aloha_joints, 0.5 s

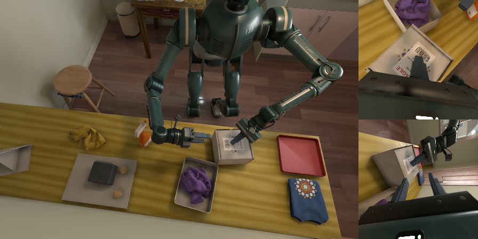R joints 48 32 -28 69 113 -85 17, 547 -141 210, -2 95 -31, -1 31 95, 52. L joints 88 32 -102 94 83 -37 6, 540 10 135, 33 -55 -77, -86 -51 0, 0. Torso joints 240. Base. Camera 817 -256 979, -43 0 -90, 1 100 0
[1.529, 0.557, -1.785, 1.649, 1.448, -0.645, 0.108, 0.00, 0.836, 0.552, -0.495, 1.211, 1.968, -1.488, 0.299, 0.47, 0.240, 0.000, 0.000, 0.000]

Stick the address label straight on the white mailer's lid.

[1.517, 0.554, -1.788, 1.641, 1.439, -0.636, 0.106, 0.03, 0.895, 0.590, -0.504, 1.233, 1.945, -1.528, 0.363, 0.63, 0.240, 0.000, 0.000, 0.000]
